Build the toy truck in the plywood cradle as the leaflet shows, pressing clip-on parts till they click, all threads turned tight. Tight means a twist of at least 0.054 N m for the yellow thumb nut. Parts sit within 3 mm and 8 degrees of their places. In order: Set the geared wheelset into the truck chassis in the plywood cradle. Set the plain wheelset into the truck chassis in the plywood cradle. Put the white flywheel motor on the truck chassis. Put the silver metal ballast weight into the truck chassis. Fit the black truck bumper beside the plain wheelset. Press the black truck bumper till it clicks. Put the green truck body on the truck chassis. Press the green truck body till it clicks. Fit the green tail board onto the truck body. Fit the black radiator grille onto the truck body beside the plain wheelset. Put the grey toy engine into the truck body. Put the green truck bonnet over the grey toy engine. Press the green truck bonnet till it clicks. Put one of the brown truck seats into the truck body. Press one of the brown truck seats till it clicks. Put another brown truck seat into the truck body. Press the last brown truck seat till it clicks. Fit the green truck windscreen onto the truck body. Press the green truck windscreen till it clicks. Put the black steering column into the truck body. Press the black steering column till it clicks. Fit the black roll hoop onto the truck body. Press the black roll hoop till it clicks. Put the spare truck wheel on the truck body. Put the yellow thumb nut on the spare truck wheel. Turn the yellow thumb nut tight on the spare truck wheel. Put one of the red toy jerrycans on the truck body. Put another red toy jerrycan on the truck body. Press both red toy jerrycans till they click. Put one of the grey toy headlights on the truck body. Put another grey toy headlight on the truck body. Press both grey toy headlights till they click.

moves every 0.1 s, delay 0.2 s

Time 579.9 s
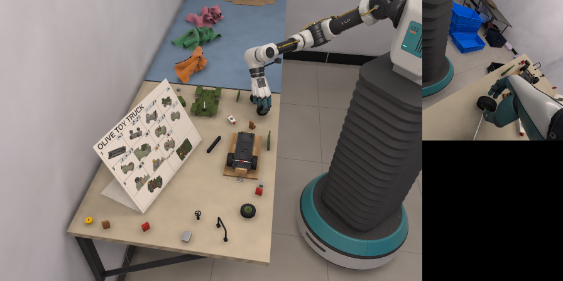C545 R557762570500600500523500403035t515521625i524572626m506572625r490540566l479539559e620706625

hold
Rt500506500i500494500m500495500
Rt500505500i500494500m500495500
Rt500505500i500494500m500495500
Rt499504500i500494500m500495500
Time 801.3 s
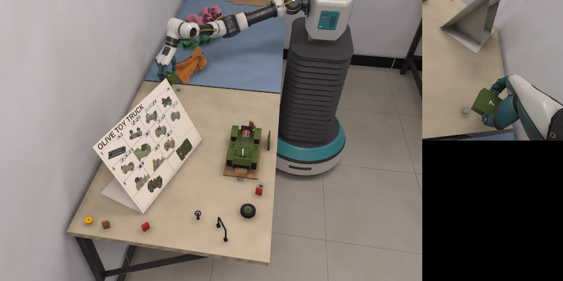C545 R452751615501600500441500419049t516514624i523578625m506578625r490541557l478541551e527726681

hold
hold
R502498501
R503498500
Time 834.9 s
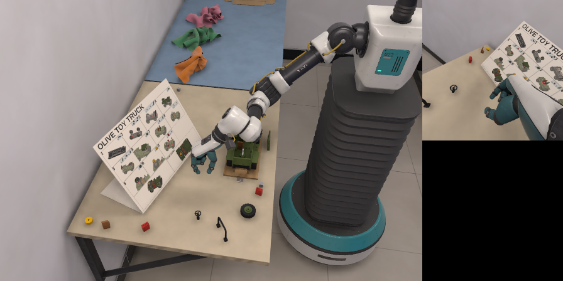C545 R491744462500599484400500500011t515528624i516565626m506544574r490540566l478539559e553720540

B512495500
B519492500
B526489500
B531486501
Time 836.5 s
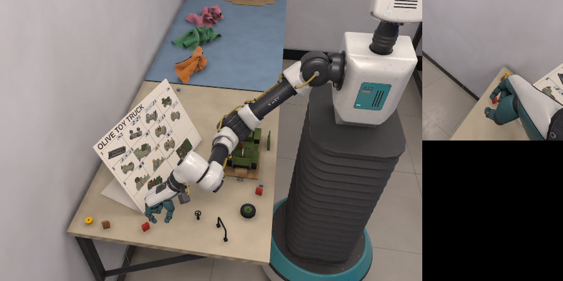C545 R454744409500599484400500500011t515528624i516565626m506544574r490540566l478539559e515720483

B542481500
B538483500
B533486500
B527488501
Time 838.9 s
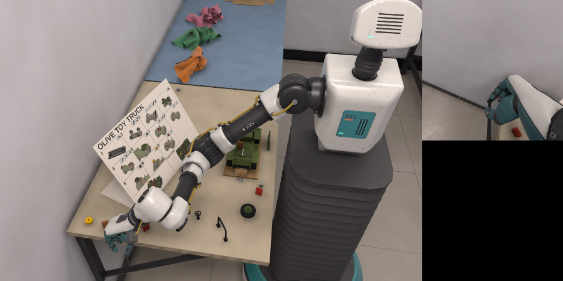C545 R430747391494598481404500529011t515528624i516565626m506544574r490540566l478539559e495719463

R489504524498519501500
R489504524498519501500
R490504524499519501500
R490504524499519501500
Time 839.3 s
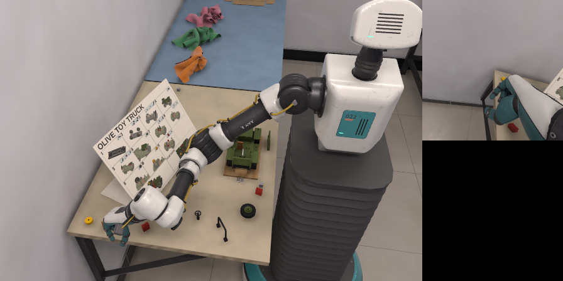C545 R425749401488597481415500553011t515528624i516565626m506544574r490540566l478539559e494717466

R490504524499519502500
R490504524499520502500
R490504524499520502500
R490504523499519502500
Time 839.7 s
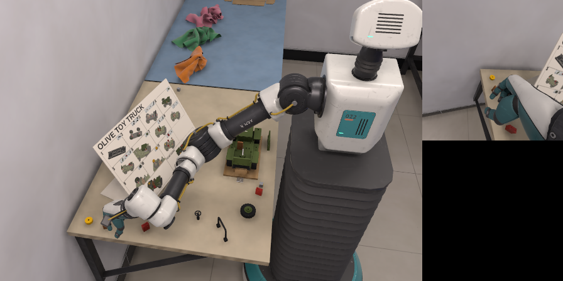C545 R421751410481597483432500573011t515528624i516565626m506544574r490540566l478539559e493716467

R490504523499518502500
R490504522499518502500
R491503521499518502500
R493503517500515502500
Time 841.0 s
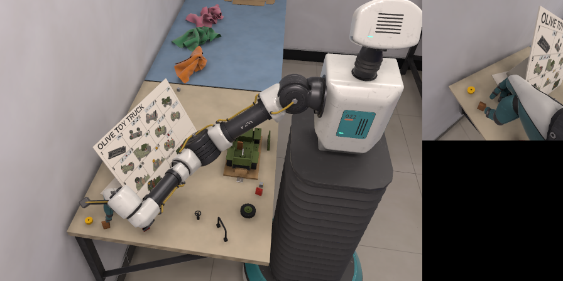C545 R412756428470595493476500597011t515528624i516565626m506544574r490540566l478539559e492715462

R496518498
R496515499
R497515499
R498511500
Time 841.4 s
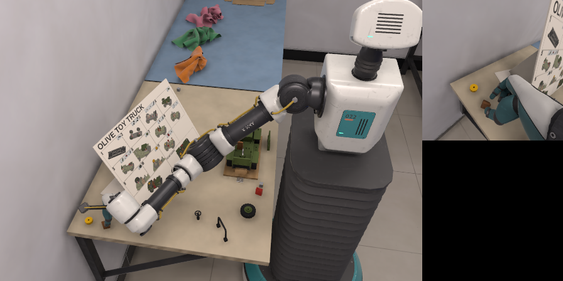C545 R410762427470595493476500597011t515528624i516565626m506544574r490540566l478539559e495717457

R500505500
hold
hold
Rt500505500i500495500
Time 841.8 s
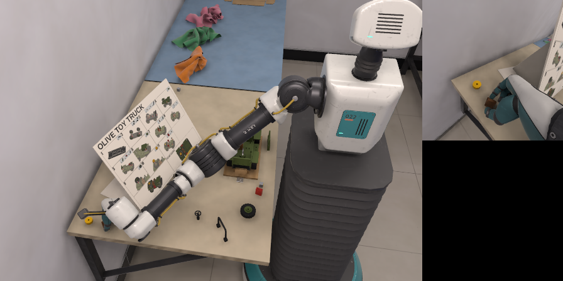C545 R409767427470595493475500597011t515528624i516565626m506544574r490540566l478539559e496718453

hold
Ri500494500
Rt500504500i501494500
Ri501494500
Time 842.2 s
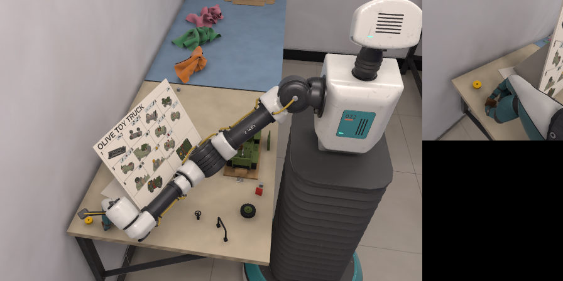C545 R409767427470595493475500597004t515533624i516560626m506544574r490540566l478539559e496718453

Rt500504500i501494500
Rt500504500i501494499
Rt500501500i500496499
Rt501506498i501493497m500500499r500500499l501500499
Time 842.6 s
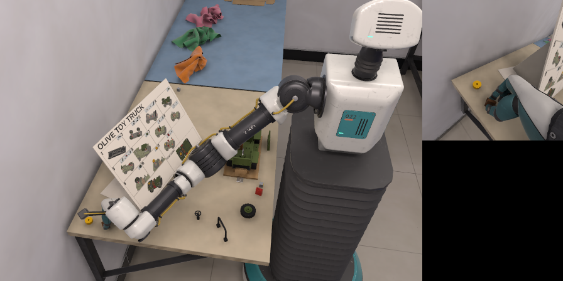C545 R409767427470595493475500597000t515536625i516555626m506544574r490540566l478539559e496718453

Rt501511496i502490496m500500497r500500497l501500497
R503494501t501512496i502489496
R505487502t501512496i502488496m500500497r500500497l501500497
R506481503m500500497r500500497
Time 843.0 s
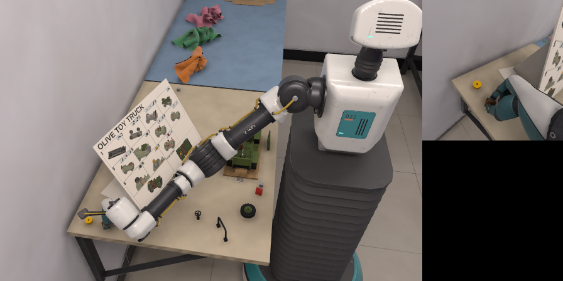C545 R409767427470595493475500597000t515537624i517554626m506544572r490540564l479539557e496718453

R507477504m500500497l500500498
R508477503m500500497r500500497l500500498
R507479503
R505485502m500500497r500501497l500501498
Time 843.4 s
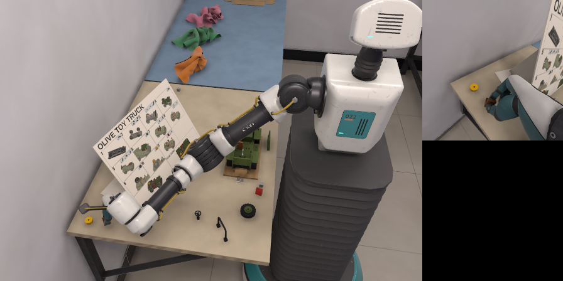C545 R411760427470595493475500597000t515537624i518554626m506544568r490540561l479539555e494717458

R503491501
Rm500500497
Rt502511496r500501499l500501499
hold
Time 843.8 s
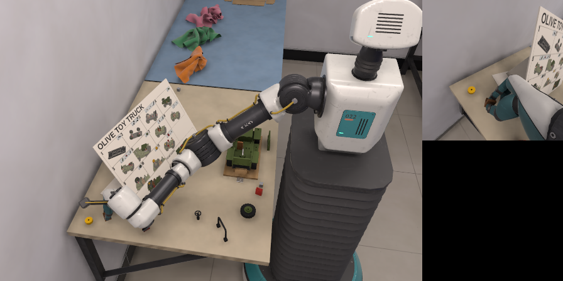C545 R412756428470595493476500597000t515537624i518554626m507544565r490541558l479540552e493715462

R502496501i501488495m500501499r499501499l500501499
R505488498
R510482493500499500500
R521492482501497500500r500501499
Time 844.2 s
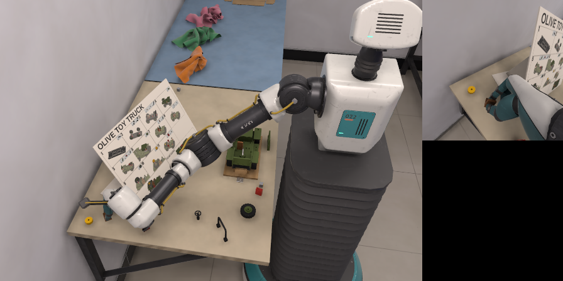C545 R413755427470595493475500597000t515537624i517553626m507545563r490542557l478542551e492715462

R532508472502495501500
R539520465502494501500
R542521463502494501500
R542518464501494502500
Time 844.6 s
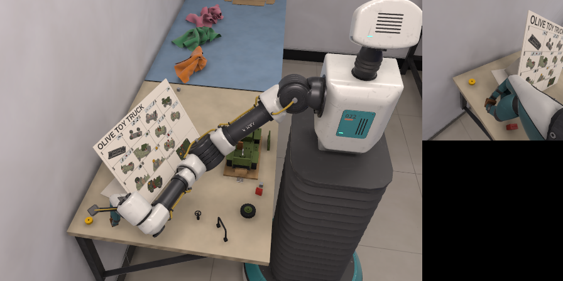C545 R421755419470595493471498596000t515537624i517553626m507545563r490543556l478542551e495718459

R544515464501494502500
R545511465500495502500
R547508464500495502500
R547504465500495502500
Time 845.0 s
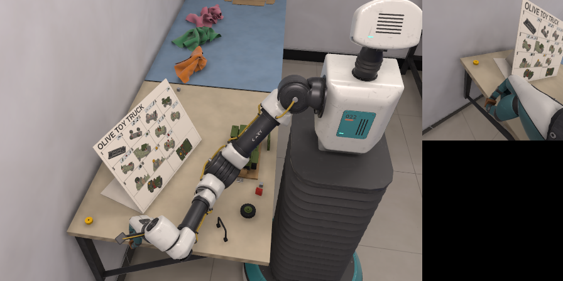C545 R438763403468595492463495593000t515537624i517553626m507545563r490543556l478542551e507729450

R547501466499495502500t503511497
R549497468499495503500
R550495468498495503500
R550491470498495503500
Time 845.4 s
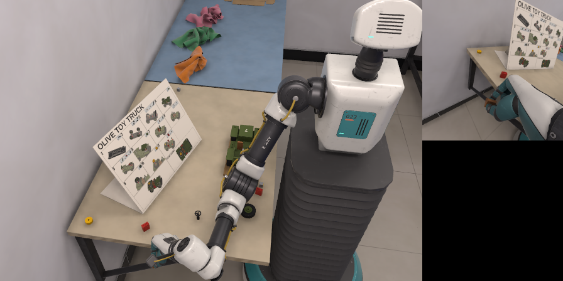C545 R456765388466594490457495590000t515537624i517553626m507545563r490543556l478542551e521735440

R549489472498496503500
R550485473498496503500
R551483474497496503500
R551480476497497503500
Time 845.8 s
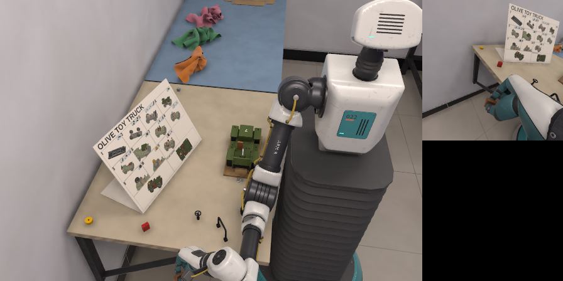C545 R478761374463591485451494587000t516536624i517553626m507545563r490543556l478542551e541738429

R549479479497497503500
R549479480497497503500
R545484483497498503500
R530500490498499502500
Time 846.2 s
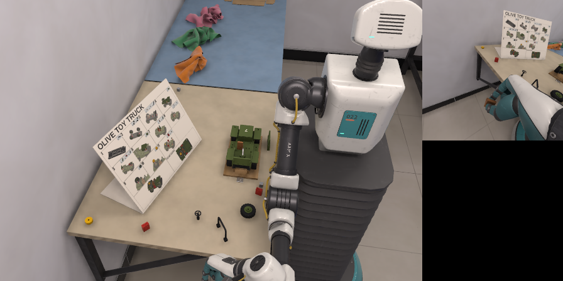C545 R498753364460589479447496585000t516536624i517553626m507545563r490543556l478542551e557737423

R513515496499499500500
R502515500
R501506501
R501499501
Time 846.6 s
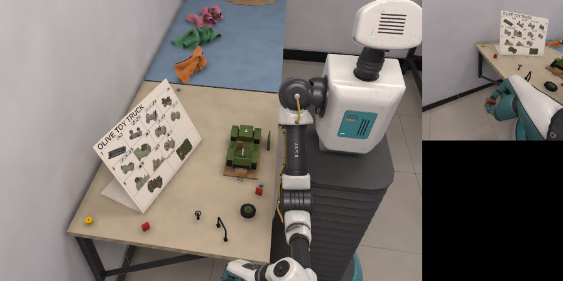C545 R505755360459588477446496584000t516536624i517553626m507545563r490543556l478542551e563736422

hold
hold
R501496500
R501490500e499492500
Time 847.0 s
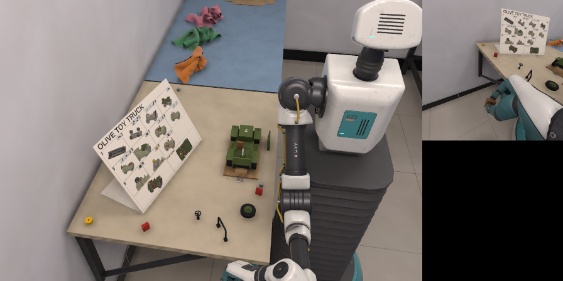C545 R505756360459588477446497584000t516536624i517553626m507545563r490543556l478542551e563736422

R501483501499500501500e499484501
R501476501e499476501
R501473501e499474500
R501471501e498473499
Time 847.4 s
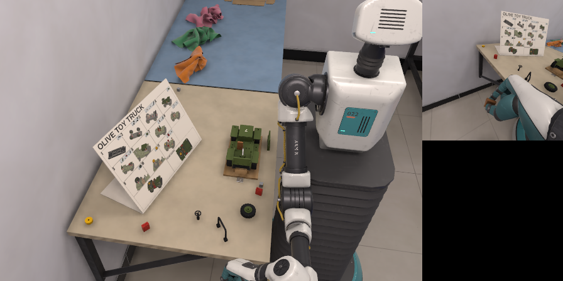C545 R505750360458588477446497584000t516536624i517553626m507545563r490543556l478542551e563731422

R501473501e498473500
R501476501e499474501
R501477501e499475501
R501476501e499475500
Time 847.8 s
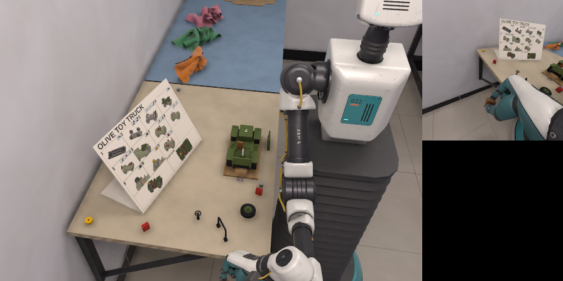C545 R505741360458588477446497584000t516536624i517553626m507545563r490543556l478542551e563723422

R501478501t502512496i501489496e499476501
R501478501e499475500
R501477501e499475500
R501477501e499475500
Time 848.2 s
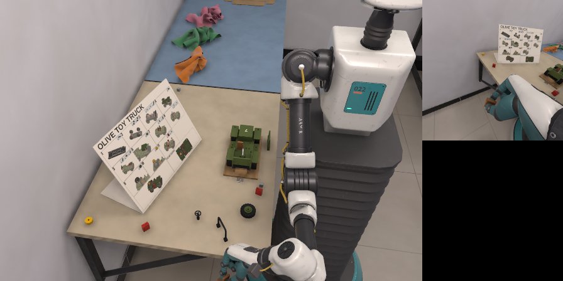C545 R505732360458588477446497584000t516537624i516554626m507545563r490543556l478542551e563713423

R501479501e499476500
R501482501e499477501
R501488501e499483501
hold
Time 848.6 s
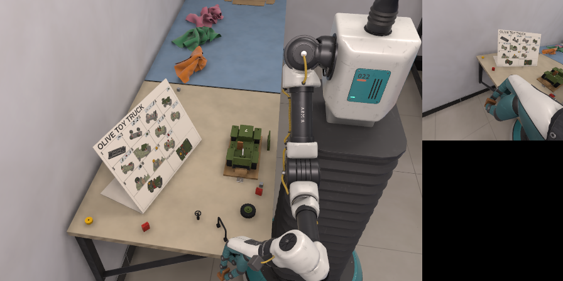C545 R505723360458588477446497584000t516537624i516554626m507545563r490543556l478542551e563701423

hold
hold
R502496501500500500500
hold
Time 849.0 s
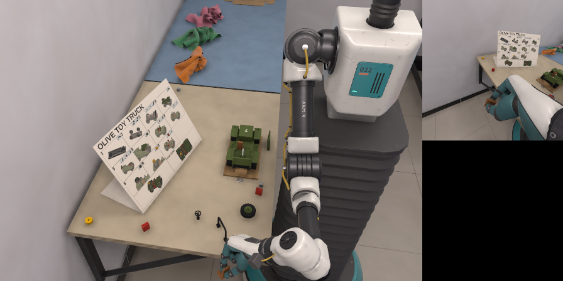C545 R505722360458588477446497584000t516537624i516554626m507545563r490543556l478542551e563699424

hold
R501498500 B497502496
B491506486
B482511474
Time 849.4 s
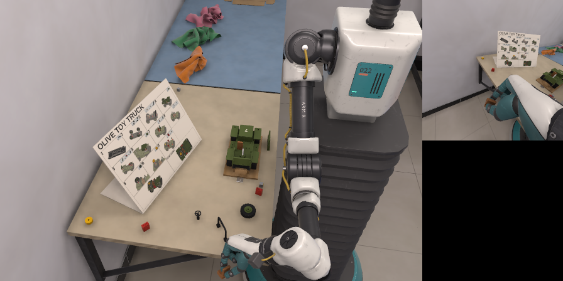C545 R505722360458588477446497584000t516537624i516554626m507545563r490543556l478542551e563699423

B475516462
B467521452
B461526441
B456529433
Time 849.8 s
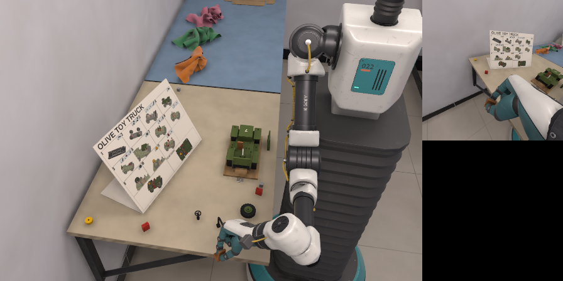C545 R502722380456588481455497589000t516537624i516554626m507545563r490543556l478542551e567699437

B452533427
B449535422
B449536421
B448536420
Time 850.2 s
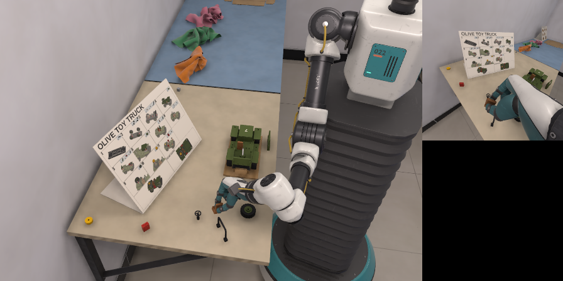C545 R504722420453588491475497597000t516537624i516554626m507545563r490543556l478542551e578699462

B448536420
B450535422
Rt501511496 B453532428
B457529434
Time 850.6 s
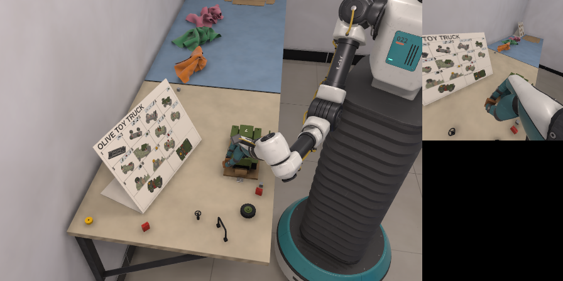C545 R515722463452588502498497600000t516537624i516554626m507545563r490543556l478542551e597699486

B462526441
B468522451
B475516463
B482511474
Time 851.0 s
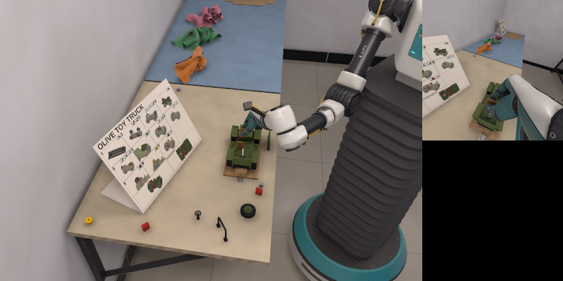C545 R528721490453588509514497599000t516537624i516554626m507545563r490543556l478542551e610699499

B490506485
hold
hold
hold
